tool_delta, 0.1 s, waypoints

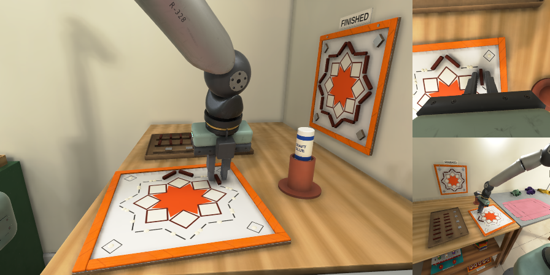R 23 223 465, -5 95 30, 98 0 19, 18. Base. Camera 1024, 0 29 96, 100 1 0

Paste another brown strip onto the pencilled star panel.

R508501492500500500500 B500500500
